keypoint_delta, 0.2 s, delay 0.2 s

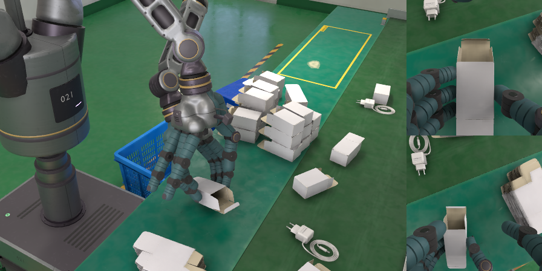R 36 756 931, 18 96 -23, -78 -1 -63, 100, tips 0 -66 232, 37 164 206, 0 63 235, -37 164 206. L 31 896 1027, 40 79 -47, -78 1 -63, 59, tips 0 46 232, 37 -41 235, 0 -41 235, -37 -41 235. Camera 969, 1 56 83, 100 -2 0

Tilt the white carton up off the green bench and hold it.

R510506538496501498503501503t500500500i500500500m500500500r500500500 L482516521542447470519448451t500493499i500504499m500504499r500503499
